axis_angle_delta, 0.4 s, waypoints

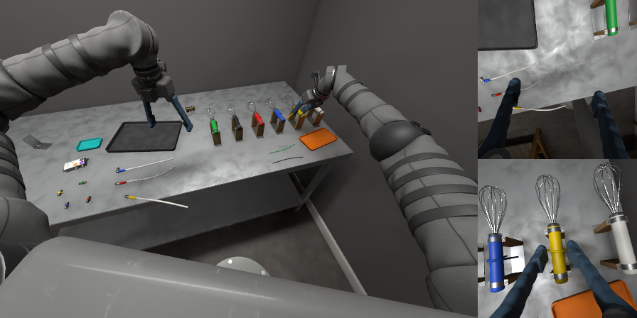R 838 -181 88, 45 21 -87, 42 -91 0, 35. L 493 320 209, 0 0 -100, 0 -100 0, 124. Camera 94 12 571, 62 10 -78, 16 -99 0

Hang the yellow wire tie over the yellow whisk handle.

right position: 0.0 0.0 -2.5; rotation: -0.38 0.90 -0.18 0.4; gripper: 2.4
left position: 0.1 0.0 0.0
